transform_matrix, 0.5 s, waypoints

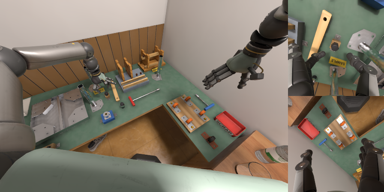R 479 -317 345, 0 0 -100, 0 100 0, 126, tips 0 -75 145, 23 74 147, 0 74 147, -23 74 147. L 592 380 100, 0 1 -100, -80 60 0, 57, tips 0 38 145, 23 -97 134, 0 -36 146, -23 -103 129. Base. Camera 129 9 659, 61 7 -79, 11 -99 0
right matrix: -1.000 0.001 -0.002 0.479 0.001 1.000 0.000 -0.317 0.002 0.000 -1.000 0.345; gripper: 0.126; thumb: 0.000 -0.075 0.145; index: 0.023 0.074 0.147; middle: 0.000 0.074 0.147; ring: -0.023 0.074 0.147
left matrix: -0.605 -0.797 0.003 0.592 -0.797 0.605 0.008 0.380 -0.009 0.003 -1.000 0.100; gripper: 0.057; thumb: 0.000 0.038 0.145; index: 0.023 -0.097 0.134; middle: 0.000 -0.036 0.146; ring: -0.023 -0.103 0.129
base: 0.000 0.000 0.000

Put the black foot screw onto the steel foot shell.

left matrix: -0.435 -0.901 0.001 0.597 -0.901 0.435 0.009 0.377 -0.008 0.003 -1.000 0.054; gripper: 0.040; thumb: 0.000 0.028 0.144; index: 0.023 -0.102 0.129; middle: 0.000 -0.024 0.145; ring: -0.023 -0.102 0.129
